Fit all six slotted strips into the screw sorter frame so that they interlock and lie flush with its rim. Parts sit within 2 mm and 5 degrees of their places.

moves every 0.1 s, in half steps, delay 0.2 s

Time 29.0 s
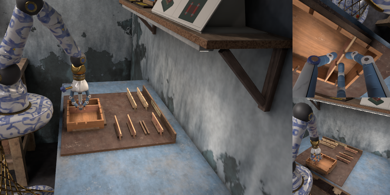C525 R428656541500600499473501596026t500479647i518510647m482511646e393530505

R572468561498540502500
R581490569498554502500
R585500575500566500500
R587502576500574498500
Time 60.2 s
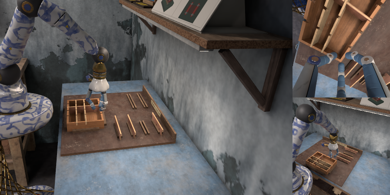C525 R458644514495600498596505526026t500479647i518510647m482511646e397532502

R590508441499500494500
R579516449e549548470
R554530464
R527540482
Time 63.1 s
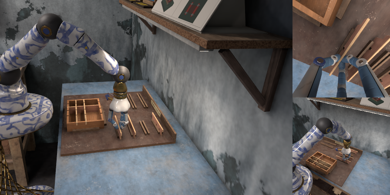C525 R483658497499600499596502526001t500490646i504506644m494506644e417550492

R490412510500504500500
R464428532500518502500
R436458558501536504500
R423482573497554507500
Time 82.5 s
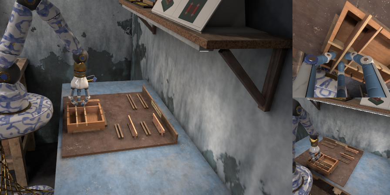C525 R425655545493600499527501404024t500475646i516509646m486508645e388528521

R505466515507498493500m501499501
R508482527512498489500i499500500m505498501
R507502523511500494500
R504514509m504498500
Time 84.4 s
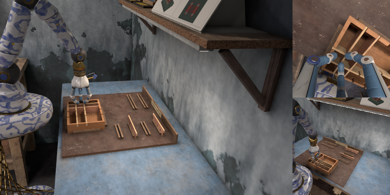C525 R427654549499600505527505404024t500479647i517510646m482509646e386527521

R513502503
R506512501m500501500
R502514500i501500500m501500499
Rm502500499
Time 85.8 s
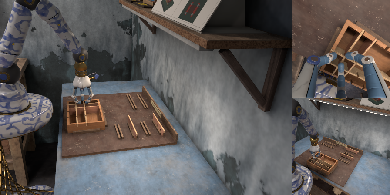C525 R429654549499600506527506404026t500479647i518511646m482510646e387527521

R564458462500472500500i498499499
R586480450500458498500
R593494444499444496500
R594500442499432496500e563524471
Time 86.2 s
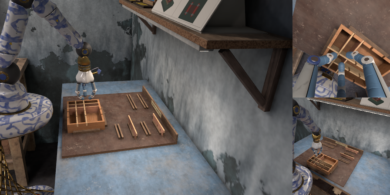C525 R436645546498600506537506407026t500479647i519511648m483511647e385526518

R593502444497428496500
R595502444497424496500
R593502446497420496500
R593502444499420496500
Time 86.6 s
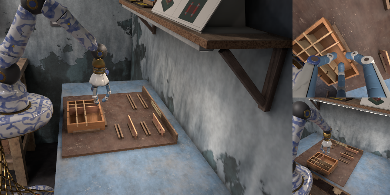C525 R456644533497600504575504434026t500479647i518511647m482511647e397531512

R595502444499424496500
R593502444498430498500
R591502447498436498500
R586510450498448498500
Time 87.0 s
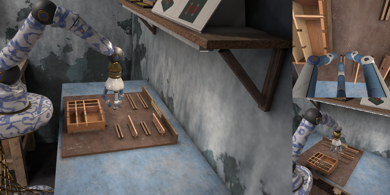C525 R473644523497600502598503479026t500479647i518511647m482511647e410540505

R575518456498462498500
R549532472500478498500
R524538487
R507526496
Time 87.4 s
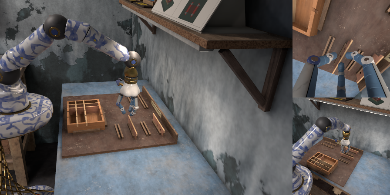C525 R494646510497600499597503524026t500479647i518511647m482511647e422553499

hold
hold
hold
hold
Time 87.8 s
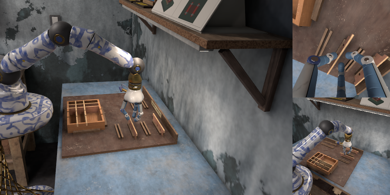C525 R497652508498600499596503527026t500479647i518511647m482511647e425557498

R500514502
R500528502t500503500i497498500m503498500
R500532502498500500500t500505500i495497500m505497500
R498528500
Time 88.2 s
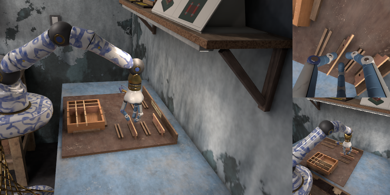C525 R497652508498600499596502527026t500479647i518511647m482511647e425557499

R498516500t500505500i495497499m505497499
R498506500t500505500i495497499m505497499
Rt500505500i495497500m505497500
Rt500505500m504497500
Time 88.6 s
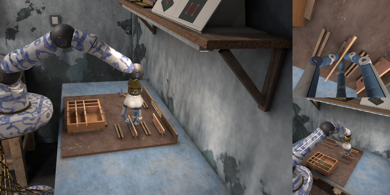C525 R497658508498600498596503527014t500485647i513508647m487508647e427560499

Rt500499500i501500500m505497500
Rm505496499
Rt500499499m506496499
Rt500509497i492495496m507495495
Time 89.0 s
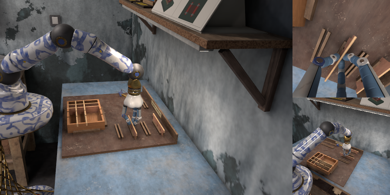C525 R497658508498600498596503527008t500486647i510507647m491506648e427560499

Rt500519491i479488487m518489486
Rt500527484i470483477m526483475
Rt500527482i471482475m527482473
Ri472483476m527482474
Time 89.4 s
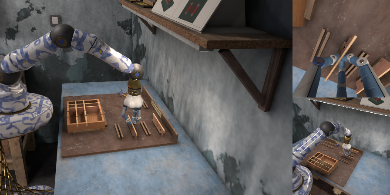C525 R497658508498600498596503527003t500488647i508505645m496505646e427560499

R500496500t500526483
R500480500
R500458500
R498432500
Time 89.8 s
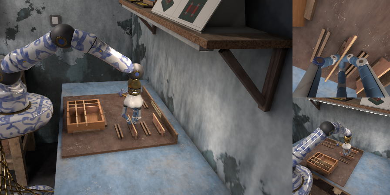C525 R497658508498600498596503527001t500489646i506505645m496505645e427560499

R493416504500498500500e474468495
R464430513500484502500e462454494
R431452520501468504500
R408474529501448506500
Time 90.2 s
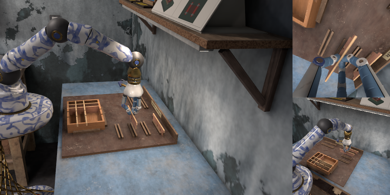C525 R496643509498600498596502529001t500489646i506505645m496505645e423554499

R400490531500432510500
R399498533500420512500
R402500532502416512500
R402500530505414513500
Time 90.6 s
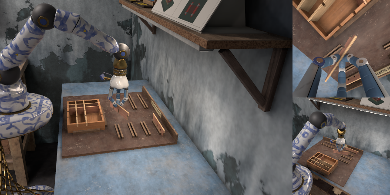C525 R476639515495600496576507565001t500489646i506505645m496505645e411542498

R402498530507414513500
R402498532507416513500
R401500533507420513500
R402500532507430513500e457478501
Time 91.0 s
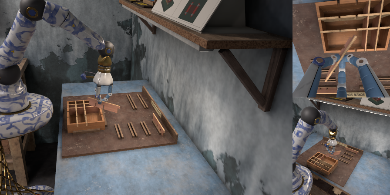C525 R456639522490599494522508597001t500489646i506505645m496505645e401534498

R410502529506444511500
R437510519504466507500
R464520512503484505500
R485516505
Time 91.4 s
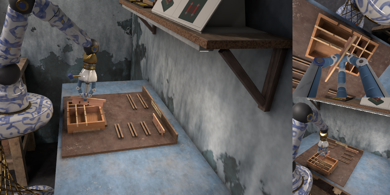C525 R438639528486599492479505598001t500489646i506505645m496505645e391529499

hold
hold
hold
hold
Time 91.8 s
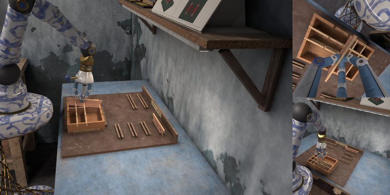C525 R433642529485598492472504596001t500489646i506505645m496505645e391529500

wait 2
R500506500499502496500
R500514498499502494500
R500518498
R502520500500500500500
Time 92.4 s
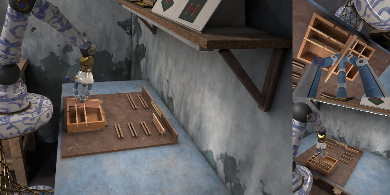C525 R433643529486599492473504596001t500489646i506505645m496505645e391529500

R500524500499500504500
R498522500
R498514500
R500508500500500498500
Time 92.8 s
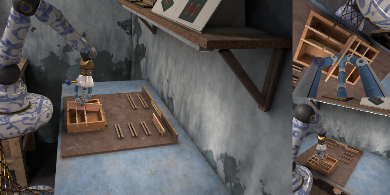C525 R433648529485598491473504596001t500489646i506505645m496505645e394530499

R502508500501500494500
R500508498502500491500
R498508498504500489500
R498510498503500487500
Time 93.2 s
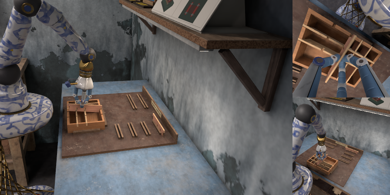C525 R433649529488599492473505596001t500489646i506505645m496505645e395531499

R498512498503500487500
R498512498505500485500
R497510496505500485500
R495508497503500487500
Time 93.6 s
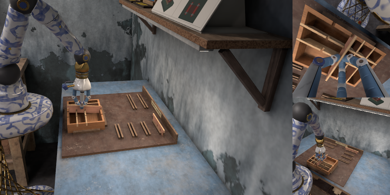C525 R433651529496600494473505596001t500489646i506505645m496505645e391529501

R498506498503500493500
hold
hold
hold
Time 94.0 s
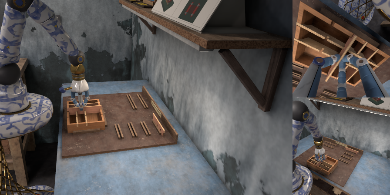C525 R432653529504600497474504596001t500489646i506505645m496505645e388527502

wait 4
R500502500498500498500
R500506500
R500510500t500520488i479486483m521485482
Rt500507497i492495496m508495495
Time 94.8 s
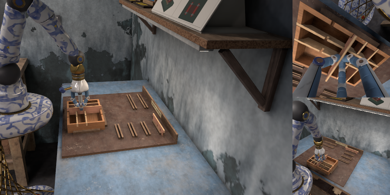C525 R432653529504600497474504596001t500489646i506505645m496505645e387527502

Rt500499500i501500500m500501500
Rt500499500i501501500m499501500
R502502500t500499499i501501499m499501499
Rt500498499i501500499m499500499
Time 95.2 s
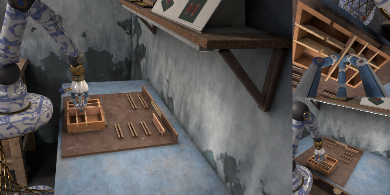C525 R432654529505600496474505596003t500488647i507506645m495506646e389528502

R500500500t500495500i504502500m494502500
Rt500491500i508503501m489504501
Rt500494500i508503501
Rt500497500i506502501m492502501
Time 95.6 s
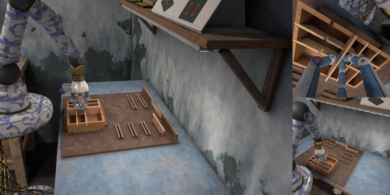C525 R432654529505600496474505596009t500485646i509507645m493507645e389528502

Ri504501501m494501501
Rm494501501
R502496500m493502501
R502480500m493502502
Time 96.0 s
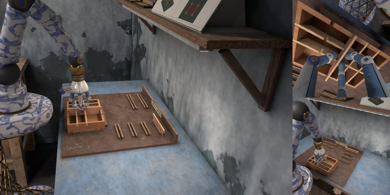C525 R432654529505600496474505596022t500479646i517510646m486510645e389528502

R502466500m497501501
R508470490497500505500m501500500
R515484483491498508500
R514502487
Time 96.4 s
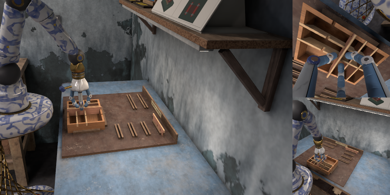C525 R432650529505600496474505596027t500479646i518510647m479511647e385526503

R505516495
R500520498
R500522498
R500522500
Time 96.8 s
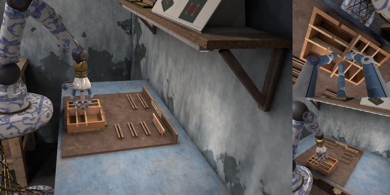C525 R434650526502600492473508596026t500479646i518510647m481511646e388527502

R500522500
R500512500
Rm500500501
Ri501502501
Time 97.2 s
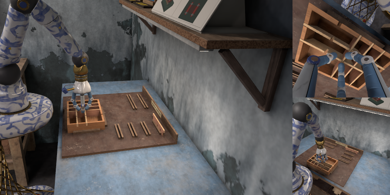C525 R434654526502600493473508596025t500479646i518510646m482511646e391529501

hold
Ri501503502m500501502
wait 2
R502480498m499501502
R509454496498502500500i501504502
R543448491500512498500i500501500
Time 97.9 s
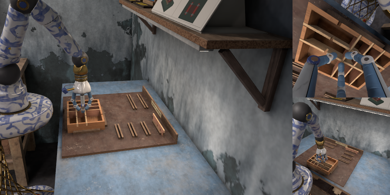C525 R434653526502600493473507596025t500479646i518510647m482510647e391529501

R581462486501524496500i500499499m500500499
R606482480503536493500
R612496479502546491500e565534477
R614500479504556489500i500499500
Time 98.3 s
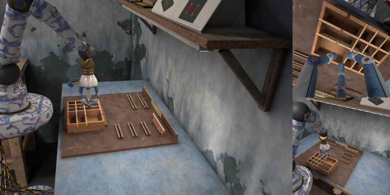C525 R446644524503600493485508599027t500479646i518512647m482511647e389528500

R614502479506560489500
R614502481506564489500
R616502480507566486500
R616502480507568486500
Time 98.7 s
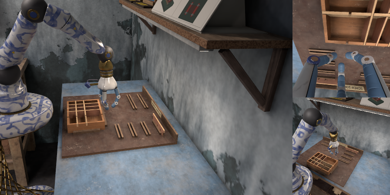C525 R470644519507600495525504597026t500479646i519510647m481511647e403536497

R614502479510568488500
R614502481510566488500
R614502481510562488500
R614502481510558490500
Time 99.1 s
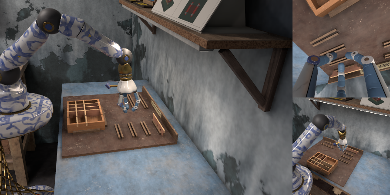C525 R495644515512599496568494573026t500479646i519510647m481511647e416546498

R614502481510552490500
R609508484508544490500
R599516484507534493500
R565532491503520495500
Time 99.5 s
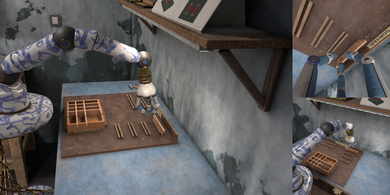C525 R519644510516599498591486539026t500479646i519510647m481511647e429562501

R534540495
R512526500
R504510499
hold
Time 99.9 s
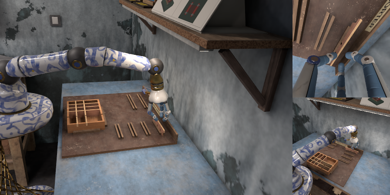C525 R531651508518598498595483527026t500479646i519510647m481511647e438583506

hold
hold
R500512498
R500528498t500502500i497499500m503498500
R500534498t500505500i495498500m504497500
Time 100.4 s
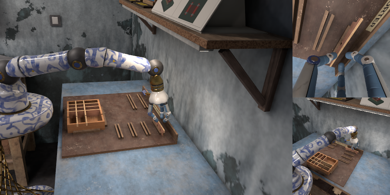C525 R531652508519598498595483527026t500479646i519510647m481511647e439584506

R500530498m504497500
R498516498t500505500i495497500m505497500
Rt500505500i495497500m505497500
Ri495497500m505497500
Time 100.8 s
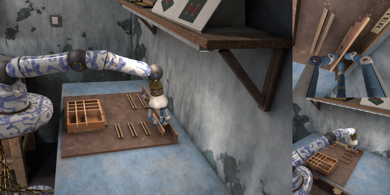C525 R531658508519598498595483527019t500483646i515509647m484509647e439586505

Rt500505500i495497500m505497500
Rt500499500i495497500m505497500
Ri494496499m506496499
Rt500499499i494496499m506496499
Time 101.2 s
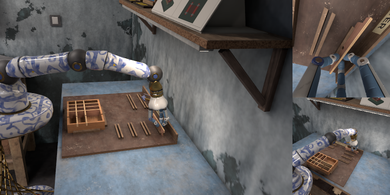C525 R531658508519598498595483527009t500487647i510507647m489507647e439586505

Rt500512495i488492492m512492492
Rt500522489i478487482m522487482
Rt500529483i470482471m530482471
Rm529483472
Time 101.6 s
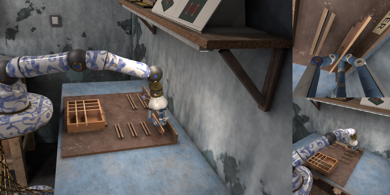C525 R531658508519598498595483527004t500485647i506504647m493504648e439586505

Rm529483473
R502496500
R502478502
R502456502
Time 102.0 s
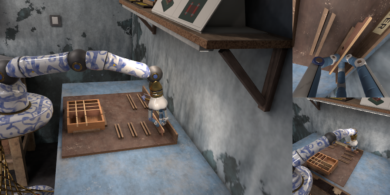C525 R531658508518598498595483527000t500488646i505504646m495504646e439586505

R500430500
R492418500502502500500
R460428502502510502500
R424450505503522505500e449382472
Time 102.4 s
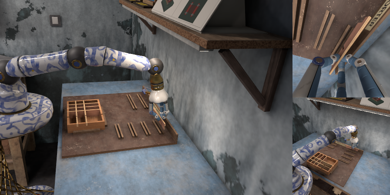C525 R531648508519598498595482527000t500488646i505504646m495504646e438583506

R399472506506536509500
R393490506507546513500
R391498506505554515500
R391498508506558517500
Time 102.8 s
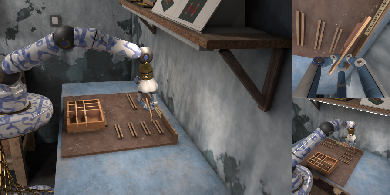C525 R514639509515599498599485508000t500488646i505504646m495504646e429562502

R391498508504562518500
R391498508502566518500
R393500508500568518500
R391500506498568519500
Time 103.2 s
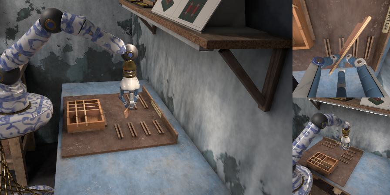C525 R494639510505600497595494471000t500488646i505504646m495504646e416546503

R393498508493566518500
R393498508491564518500
R393498508491558516500
R393498508493554514500
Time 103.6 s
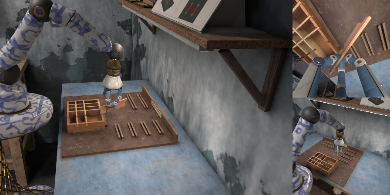C525 R468639512491599496566503425000t500488646i505504646m495504646e406537507

R397498507492546512500
R406502507492536512500
R434512505495522507500
R462520504497510505500
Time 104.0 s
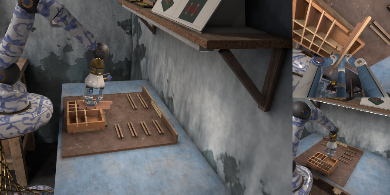C525 R445638514481598496534503406000t500488646i505504646m495504646e394530510

R484514501498504502500
hold
hold
R502500500500500502500
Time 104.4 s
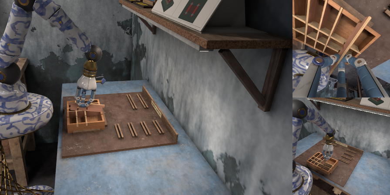C525 R438641514478597495527501404000t500488646i505504646m495504646e390528511

hold
R500500500
hold
hold
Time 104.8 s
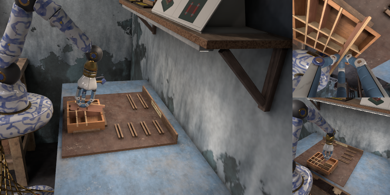C525 R438641514477597496527502404000t500488646i505504646m495504646e391528511

hold
R498504498498500498500
R493506497497500496500
R491508498495498495500
R491508498
